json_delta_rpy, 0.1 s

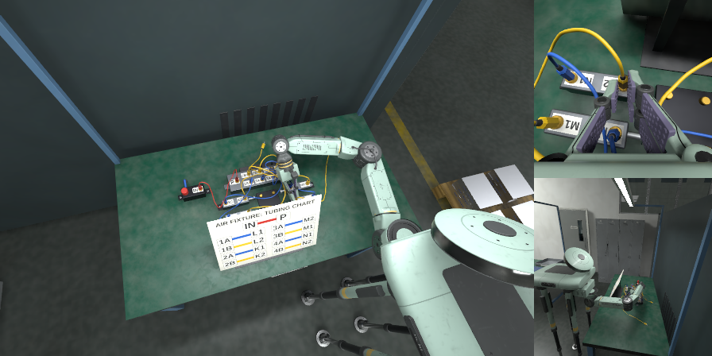R 545 256 68, -69 -14 -71, -16 99 -4, 12. Base. Camera 173 583 1189, 39 -19 -90, -28 -96 8

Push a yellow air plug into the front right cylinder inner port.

{"arm": {"grip": 0.20}}
